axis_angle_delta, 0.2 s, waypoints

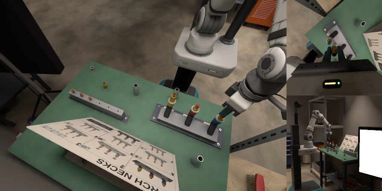R 500 137 194, -1 0 -100, 86 -51 0, 20. Base. Camera 795 -57 609, -50 -19 -84, -38 93 1

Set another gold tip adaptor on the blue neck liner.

position: -1.4 1.8 -1.4; rotation: -0.01 -0.01 1.00 6.2; gripper: 0.0
